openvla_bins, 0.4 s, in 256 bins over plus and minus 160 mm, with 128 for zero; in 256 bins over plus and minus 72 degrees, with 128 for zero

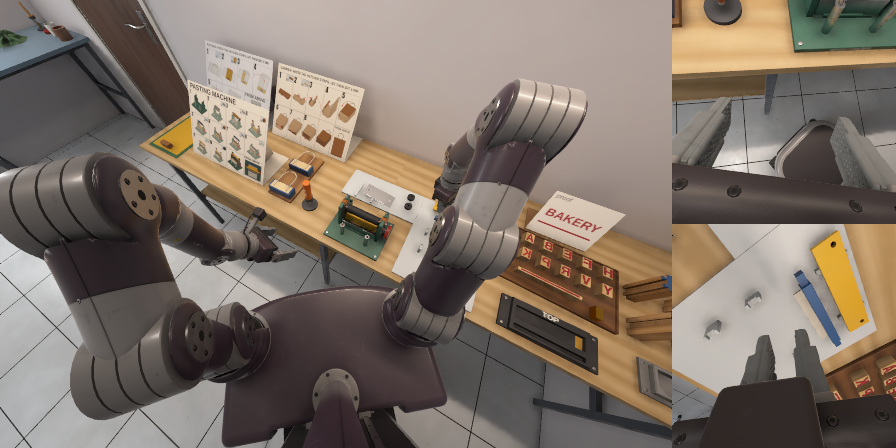R 356 -53 735, 21 51 83, 77 -61 18, 22. L -166 56 682, 44 3 90, 71 60 -36, 94. Base. Camera 748, 0 -51 -86

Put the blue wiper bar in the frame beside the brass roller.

195 142 145 113 113 107 60 128 128 128 128 128 128 255 128 128 128
